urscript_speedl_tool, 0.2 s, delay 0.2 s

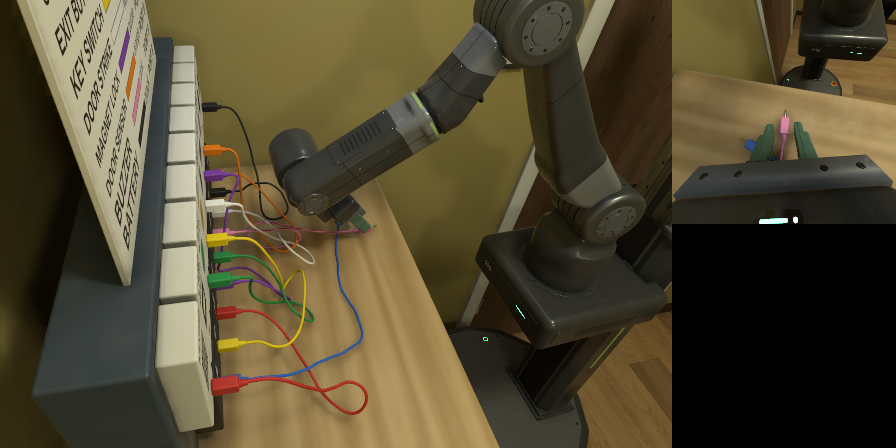R 85 609 668, 53 80 28, 48 -1 -88, 28. Camera 643, 5 68 73, 100 -7 0

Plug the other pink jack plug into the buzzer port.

speedl(in_tool([-0.003, 0.000, 0.014, 0.00, 0.00, 0.00]), a=5)
rq_move(191)
